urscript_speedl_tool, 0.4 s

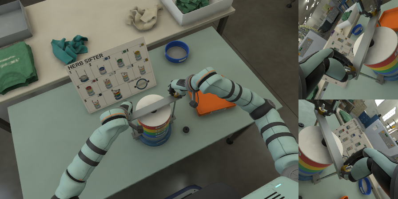R 88 766 422, 0 100 0, -82 0 57, 15, tips 13 25 104, 18 53 105, 3 53 105. L -104 765 328, 0 100 0, -8 0 -100, 14, tips 13 -26 104, 17 -53 105, 4 -53 105. Base. Camera 1062, -3 89 46, 100 3 0

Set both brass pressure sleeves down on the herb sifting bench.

speedl(in_tool([0.000, 0.001, -0.094, 0.00, 0.00, -0.02]), a=5) # right
rq_move(254) # right
set_thumb([0.000, 0.000, 0.000]) # right
set_index([0.000, 0.000, 0.000]) # right
set_middle([0.000, 0.000, 0.000]) # right
speedl(in_tool([0.000, 0.000, -0.095, 0.00, 0.00, -0.02]), a=5) # left
rq_move(255) # left
set_thumb([0.000, -0.002, 0.000]) # left
set_index([0.000, 0.000, 0.000]) # left
set_middle([0.000, 0.000, 0.000]) # left
set_base([0.000, 0.000, 0.000])
